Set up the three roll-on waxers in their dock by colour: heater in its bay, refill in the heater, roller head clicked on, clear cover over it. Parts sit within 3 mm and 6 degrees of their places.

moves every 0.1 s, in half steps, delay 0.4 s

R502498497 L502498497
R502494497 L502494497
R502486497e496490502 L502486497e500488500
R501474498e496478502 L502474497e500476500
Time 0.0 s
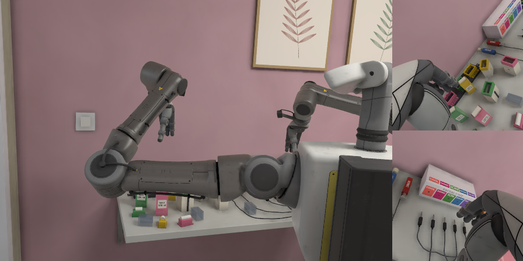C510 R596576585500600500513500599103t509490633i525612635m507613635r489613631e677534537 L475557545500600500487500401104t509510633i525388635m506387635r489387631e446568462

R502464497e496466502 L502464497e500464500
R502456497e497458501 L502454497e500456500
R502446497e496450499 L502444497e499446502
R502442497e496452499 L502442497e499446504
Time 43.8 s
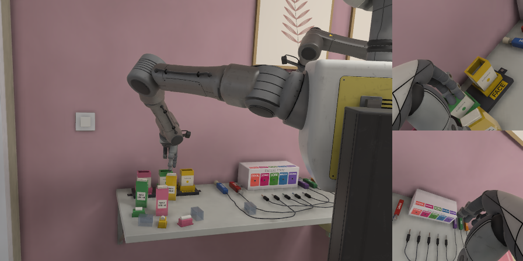C510 R596528585500600500513500599103t509490633i525612635m507613635r489613631e677485537 L477603612500600499498499400044t514480634i526419636m507419636r489457571e463505512

L500498500
hold
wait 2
L503516495
L504534493t500499500i500503500m500502500
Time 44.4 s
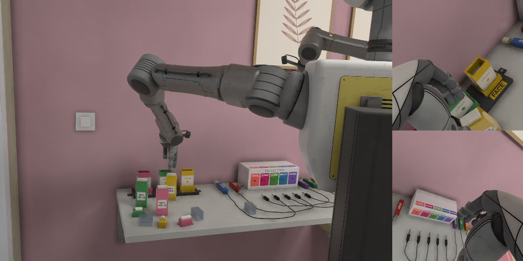C510 R596527585500600500513500599103t509490633i525612635m507613635r489613631e678485537 L477603612500600499498499400044t514480634i526419636m507419636r489457571e463505513

L504546493t501495500i500506500m500506500
L501546496503498499500i500506500
L502538497t501496500i500507500m500506500
L502524497t501496500i500506500m500506500
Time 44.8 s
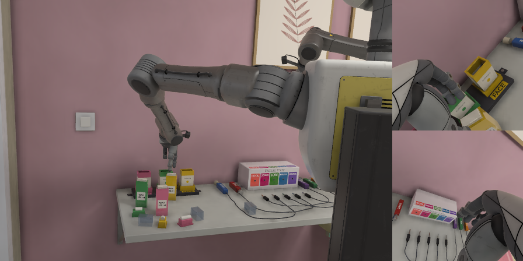C510 R596527585500600500513500599103t509490633i525612635m507613635r489613631e677485537 L477604613500600499498499400044t514480634i526419636m507419636r489457571e464506513

L504510498i500507500m500506500
Lt501496500i500507499m500506499
L502496497t501496500i499507499m500506499
Lt501496500i499501500m500505500
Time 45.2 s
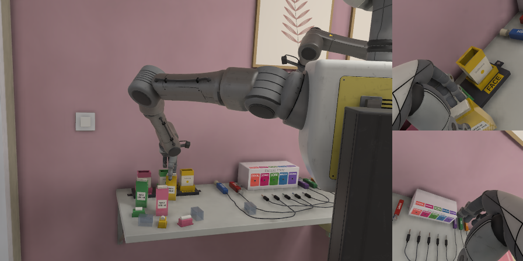C510 R596528585500600500513500599103t509490633i525612635m507613635r489613631e677485537 L477614612500600500499500400032t514475634i526427636m507425636r489457571e464514513

Lt500501500m500502500
Lt501491498i499505499m499502499r500500499
Lt502482495i499509497m499506496r500500497
Lt502475492i498512495m499510495r500500497
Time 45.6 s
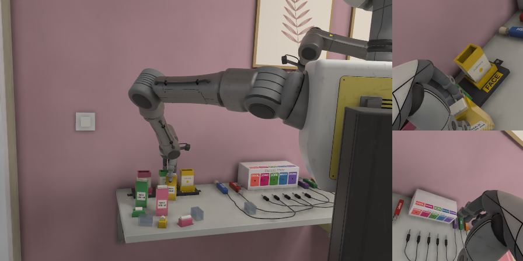C510 R596527585500600500513500599103t509490633i525612635m507613635r489613631e678485537 L477616612500600500499500400022t515472634i526434636m507433635r489457571e464516514

L502494497t502477493i498512496r500500497
L502482497t502477493m499511496r500500497
L502466497t502477493i498513496r500500497
Re497504501 L505442496500494500500t502477493r500499497e502456504
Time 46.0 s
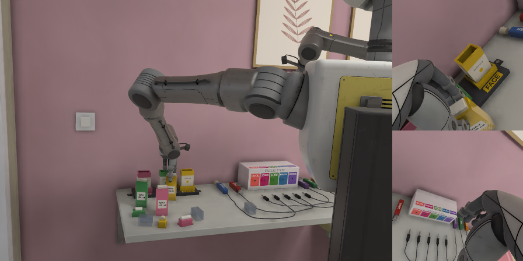C510 R596527585500600500513500599103t509490633i525612635m507613635r489613631e677485537 L477616612500600500499500400019t515470634i526435636m507434635r489457569e464516514

L507422497500490500500t502477493r500499497
L508404506499486502500t502477493r500499497
L514398514497482501500t502477492m500510495r500499497
L525402531498478499500t501477492
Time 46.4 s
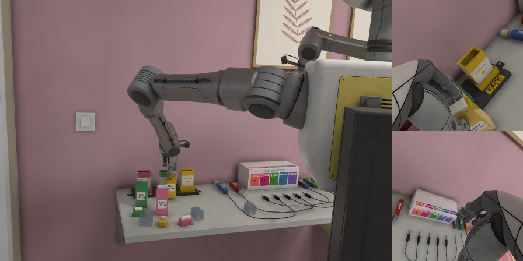C510 R596528585500600500513500599103t509490633i525612635m507613635r489613631e678485537 L477612613500600500499500400018t515470634i525435636m506435635r489457565e464513513

L534414549500478500500t501477493r500499499
L547434570500478500500t501477493r500498499
L553456579499480502500t501477493
L553476576499486502500t501477493e566512578
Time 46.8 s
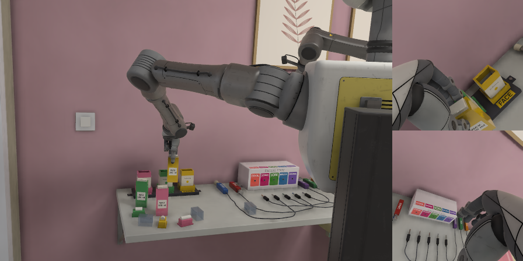C510 R596527584500600500513500599103t509490633i525612635m507613635r489613631e678485537 L478593615500600500511500401018t515470634i525435636m506435635r489455561e463502512

L547486567500490500500t501477493e564514569
L534498547t501477493e551520553
L521506526502498501500t501477493e538518537
L509506508t501477493e521514519
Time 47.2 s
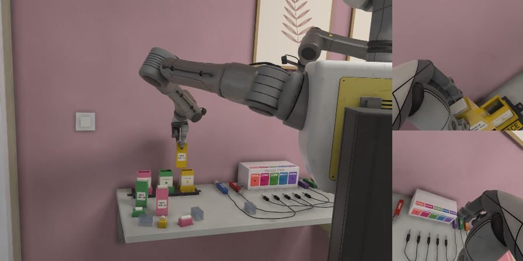C510 R596528585500600500513500599103t509490633i525612635m507613635r489613631e677485537 L487582630501600499525499403018t515470634i525435636m507435635r489453560e470499521

Lt501477493
Lt501477493
Lt500477493
L502498497t500477493
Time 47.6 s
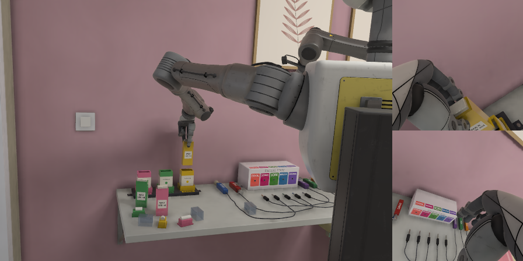C510 R596528585500600500513500599103t509490633i525612635m507613635r489613631e677485537 L493582639501600499529499404018t515470634i525435636m507435635r489453560e480501531

L502516497501500498500t500477493
L499532497t500477493
L499534497501500498500t500477493
L501526496t500477493
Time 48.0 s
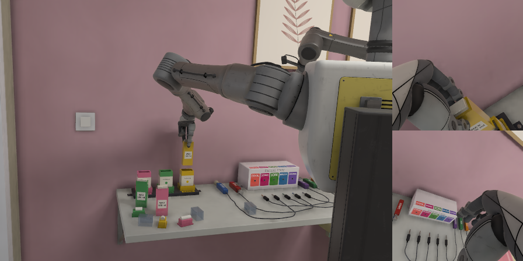C510 R596527585500600500513500599103t509490633i525612635m507613635r489613631e677485537 L493583640501600499529499404018t515470634i525435636m507435635r489453560e480502532

L503526495t500477493
L502536494t500477493
L502548497t500477493
L502560497t500477493
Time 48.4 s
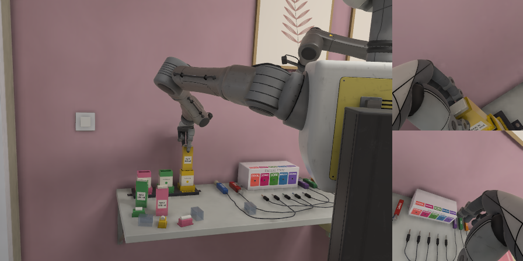C510 R596528585500600500513500599103t509490633i525612635m507613635r489613631e677485537 L492589640502600500528499404018t515470634i525435636m507435635r489453560e481505532

L502558497t500477493e522542514
L501548496t500477493i499512496e520536513
L501532496t500477493e518526512
L502520494t499477493e516522513
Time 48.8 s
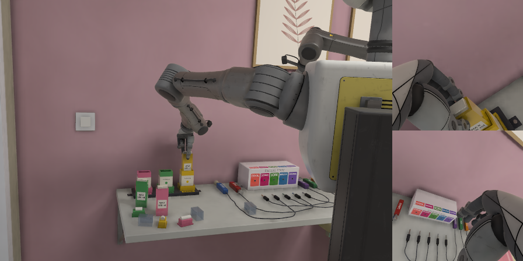C510 R596527585500600500513500599103t509490633i525612635m507613635r489613631e677485537 L492599640502600500528499404018t515470634i525435636m507435635r489453560e482511533

L503504495t499477493
L503502495t499477493
Lt499477493
Lt499477493
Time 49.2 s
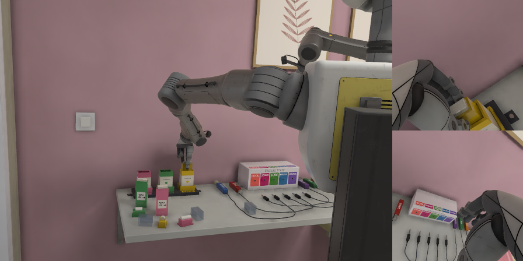C510 R596528585500600500513500599103t509490633i525612635m507613635r489613631e677485537 L492609640502600500528499404018t515470634i526436636m507435635r489453560e484517535

Lt499482495i498508497m500507497
Lt500494499i499503499m500502499
L501498496t500501500i500499500m500499500
hold
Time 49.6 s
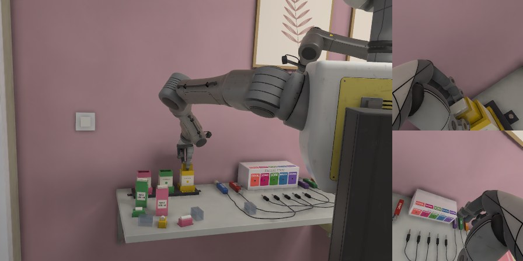C510 R596527584500600500513500599103t509490633i525612635m507613635r489613631e677485537 L493609640502600500528500404018t515470634i526436636m507435635r489453560e484518535

L502496497i500499500m500499500
L503486495t500500499i500499500
L503470495t500502500i500497500m500497500
L502450494500502500500t499506500i500492500m500492500r500502503
L495436489500504500500t500501500i500495500m500496500r500502505
L478440468500508500500t500502500i500494500m500495500r500502506
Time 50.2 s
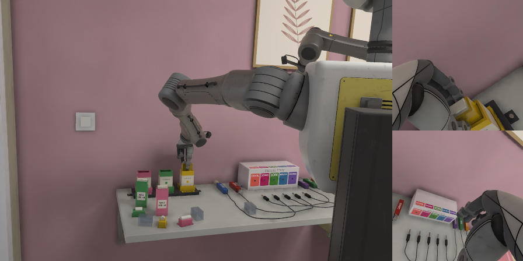C510 R596528585500600500513500599103t509490633i525612635m507613635r489613631e677485537 L492609640502600500528499404022t515473634i526434636m507434635r489453560e484518535

L459450449500510500500t499504500i500493500m500494500r500501506
L441472430500514500500t499506500i500492500m500492501r500501505
L429488419500518500500t499503500r500501504e446470440
L425504414499520502500m500497500e452474439
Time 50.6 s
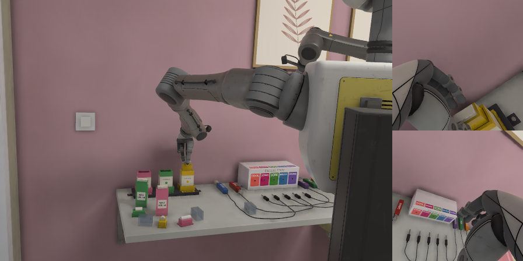C510 R596527585500600500513500599103t509490633i525612635m507613635r489613631e677485537 L492600639502600500527500404032t514476634i526428636m507428635r489455563e482512533

L426508413499522502500t500499500
L428512414499522502500
L428512414500520500500
L428514414498518499500
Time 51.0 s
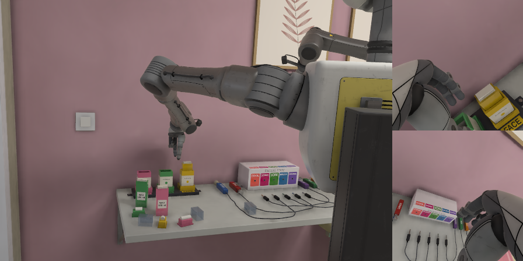C510 R596527584500600500513500599103t509490633i525612635m507613635r489613631e677485537 L481594627501600500518500402044t513481634i526420636m507420636r489456570e470505521

L429514415498516499500
L437516422500512500500e491476475
L446518433499508502500
L463520451
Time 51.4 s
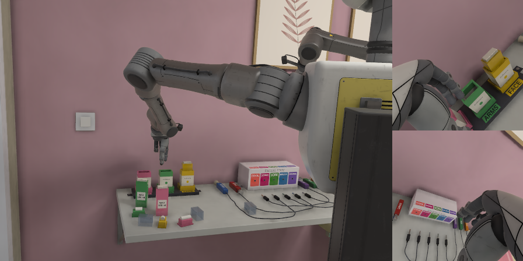C510 R596527585500600500513500599103t509490633i525612635m507613635r489613631e678485537 L465596609500600500502500400044t514480634i526419636m507419635r489457571e461500507

L482520469
L497512483
hold
hold
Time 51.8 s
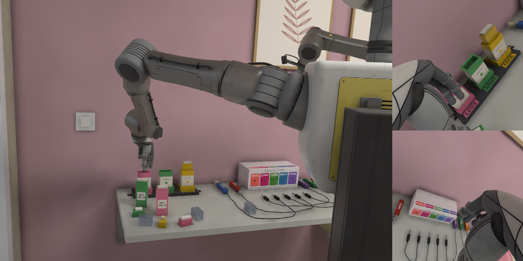C510 R596527584500600500513500599103t509490633i525612635m507613635r489613631e678485537 L451600594500600500493500400044t514480634i526419636m507419635r489457571e457495499

hold
hold
hold
L508498496
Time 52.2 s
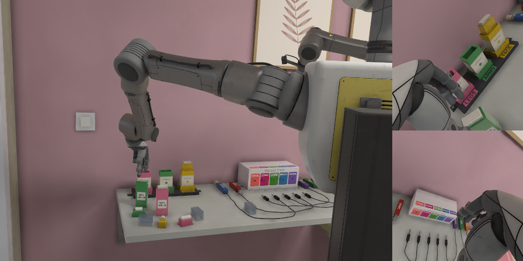C510 R596528585500600500513500599103t509490633i525612635m507613635r489613631e678485537 L448603590500600499493499400044t514480634i526419636m507419635r489457571e457495498

hold
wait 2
L506516494
L508534496502500501500t500498500i499503500m500502500e497538505
L508546496t501495500i499506500m500505500e492558502
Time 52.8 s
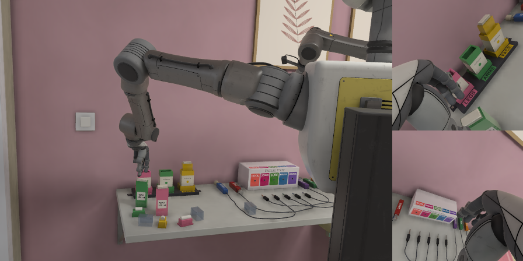C510 R596527585500600500513500599103t509490633i525612635m507613635r489613631e678485537 L448603590500600499493499400044t514480634i526419636m507419635r489457571e457495498

L503548492t501495500i500506500
L502538494t501495500i500506500m500505500
L503526495503500499500t501496500i500506500m500505500
L503510495t501496500i500507500m500505500
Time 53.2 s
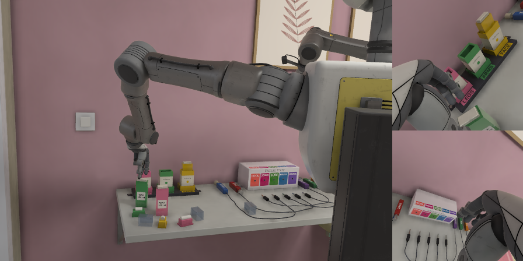C510 R596527585500600500513500599103t509490633i525612635m507613635r489613631e678485537 L449607590500600499492499400043t514479634i526420636m507419635r489457571e457498498

Lt501496500i500507499m500505500
Lt501496500i500507499m500505500
Lt500499500i500501500m500505500
Lt500501500m500505500
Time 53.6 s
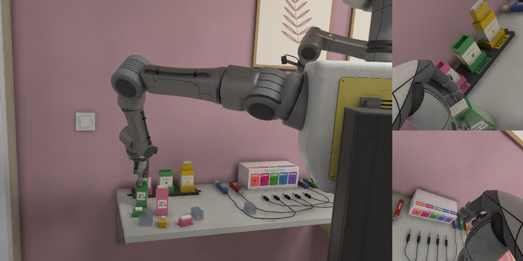C510 R596527585500600500513500599103t509490633i525612635m507613635r489613631e678485537 L449615590500600500493500400030t515473634i525428636m507426635r489457571e455507497

L505498496t500498500i500502500m500501500
Lt501489497i499506498m500503498r500500499
Lt502480495i498509497m499506497r500500497
L503496495t502475492i498512496m499510495
